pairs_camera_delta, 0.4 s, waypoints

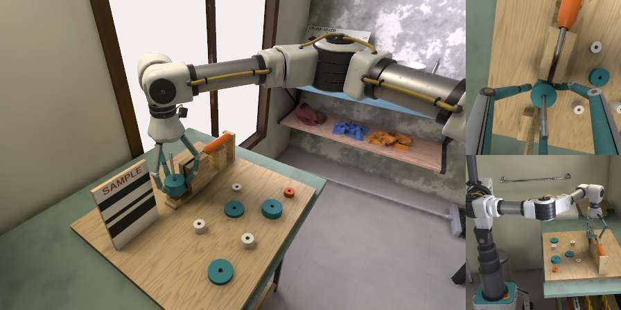R -159 72 695, -1 82 57, 64 45 -63, 57, tips 0 -35 199, 30 17 199, -30 17 199. Base. Camera 554, 1 -82 -57

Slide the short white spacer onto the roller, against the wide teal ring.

position x=+14 y=-92 z=-59 rotation rx=-0.1 ry=+2.7 rz=+1.4 grip=+7 thumb thumb_x=+0 thumb_y=-4 thumb_z=+1 index index_x=+2 index_y=+2 index_z=+0 middle middle_x=-2 middle_y=+2 middle_z=+0 | base forward=+0 left=+0 turn_left=+0.0
